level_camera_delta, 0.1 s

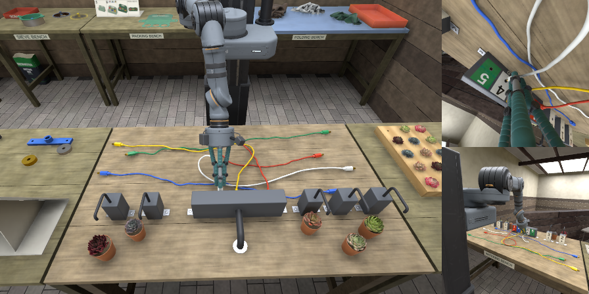R -1 667 460, 1 80 -60, -2 60 80, 13. Base. Camera 719, 0 72 69, 100 0 0

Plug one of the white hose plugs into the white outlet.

R500500500500500500488
